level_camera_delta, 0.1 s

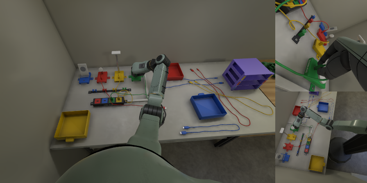R -9 670 687, -15 89 43, -98 -17 2, 0, tips 13 45 148, 22 70 152, 8 54 76, -14 51 67. Base. Head -17 51. Camera 721, 0 78 62, 100 0 0

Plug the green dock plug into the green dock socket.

R501503503485497500500t509524492i504473489m500500500r500500500 E501500
